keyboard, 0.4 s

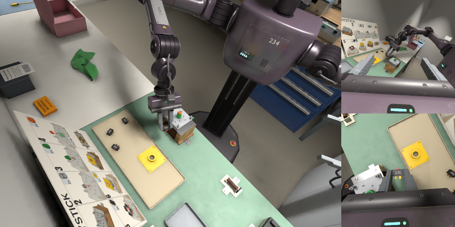R 76 641 413, 16 88 -45, -94 0 -33, 27. L 484 413 268, -92 7 39, 35 -28 89, 110. Base. Camera 756, 12 80 59, 99 -15 0

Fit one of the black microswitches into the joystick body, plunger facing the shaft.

R> d30 r19 w74 q17 x6 L> w1
